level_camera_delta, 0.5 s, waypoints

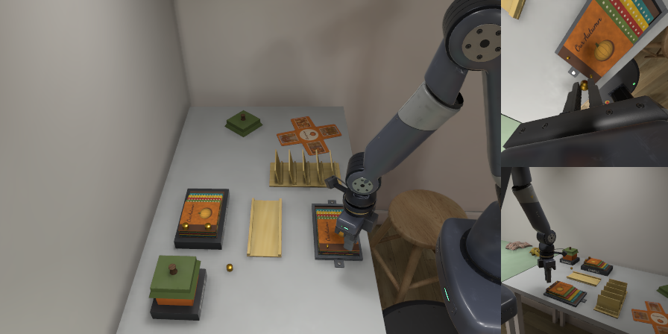R 206 795 617, 0 100 0, 60 1 80, 16. Base. Camera 869, -3 66 75, 100 5 0

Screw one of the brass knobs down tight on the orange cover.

R508514514500492500493
